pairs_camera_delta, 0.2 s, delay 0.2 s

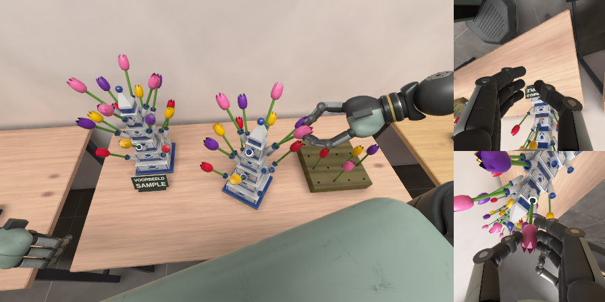R 212 -51 501, -75 22 62, 20 97 -10, 21, tips 0 -20 144, 23 16 146, 0 18 147, -23 16 146. L -441 240 510, 20 40 89, -89 -31 34, 14, tips 0 16 145, 23 -15 146, 0 -15 147, -23 -15 147. Base. Head -19 55. Camera 832, 0 -57 -82

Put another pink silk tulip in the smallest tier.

R: position x=+0 y=+0 z=+0 grip=+2 thumb thumb_x=+0 thumb_y=-1 thumb_z=+0 index index_x=+0 index_y=+1 index_z=+0 middle middle_x=+0 middle_y=+1 middle_z=+0 ring ring_x=+0 ring_y=+1 ring_z=+0 | L: position x=+0 y=+0 z=+0 grip=+1 thumb thumb_x=+0 thumb_y=+0 thumb_z=+0 index index_x=+0 index_y=+0 index_z=+0 middle middle_x=+0 middle_y=-1 middle_z=+0 ring ring_x=+0 ring_y=+0 ring_z=+0 | base forward=+0 left=+0 turn_left=+0.0
